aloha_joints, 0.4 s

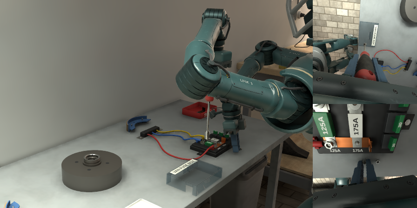R joints 96 13 -114 107 -78 69 74, 317 -14 18, -21 -5 -98, 25 -97 0, 9. L joints 129 64 -89 126 -54 108 151, 291 244 311, 0 0 -100, 99 -12 0, 34. Torso joints 343. Base. Camera -339 1278 652, 60 -74 -31, -77 -64 2
[2.255, 1.112, -1.559, 2.192, -0.940, 1.885, 2.630, 0.31, 1.671, 0.224, -1.990, 1.869, -1.368, 1.209, 1.288, 0.08, 0.343, 0.000, 0.000, 0.000]

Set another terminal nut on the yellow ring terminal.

[2.255, 1.112, -1.559, 2.191, -0.940, 1.886, 2.630, 0.00, 1.725, 0.242, -1.933, 1.856, -1.296, 1.275, 1.250, 0.00, 0.343, 0.000, 0.000, 0.000]
